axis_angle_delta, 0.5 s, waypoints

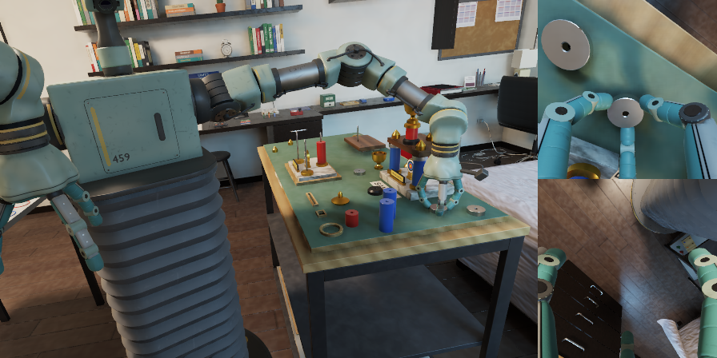R 354 -146 234, 0 0 -100, 0 100 0, 142, tips 0 -82 147, 71 41 147, -71 41 147. L 356 683 33, 0 0 -100, 66 -75 0, 36, tips 0 24 146, 24 -14 146, -23 -13 146. Base. Camera 848 -39 463, -84 39 -37, 45 89 -10

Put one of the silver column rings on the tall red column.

right position: 0.0 0.0 0.0
left position: -0.2 -0.3 3.0; gripper: 2.1; thumb: 0.0 -1.0 -0.4; index: -1.3 0.8 -0.5; middle: 1.3 0.7 -0.6
base: 0.0 0.0 0.0
